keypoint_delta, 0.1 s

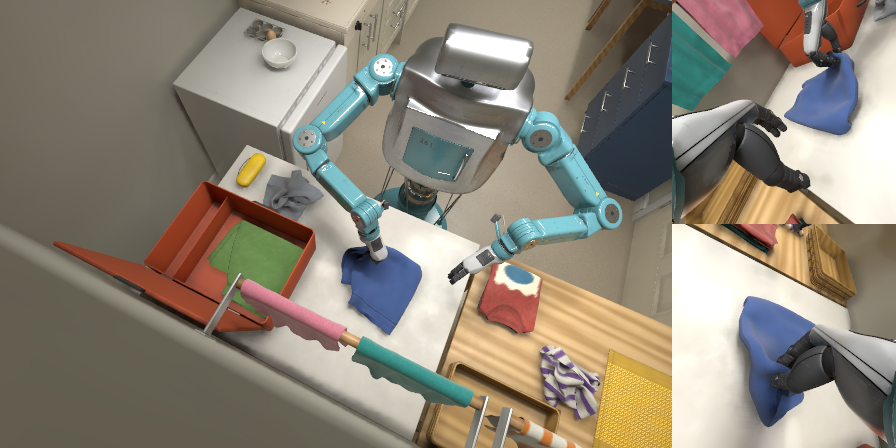R 136 1174 429, -14 96 22, 49 27 -83, 3, tips 15 35 125, 22 53 126, 6 54 126. L 410 1108 342, -7 100 -4, 86 8 50, 75, tips 15 -2 124, 21 -91 126, 4 -92 125. Base. Camera 1278, 1 91 41, 100 -2 0

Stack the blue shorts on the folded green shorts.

R492497512515506489508502494t504535483i497477489m499488494 L488504507493500501507500495t500500500i500500500 B500500500
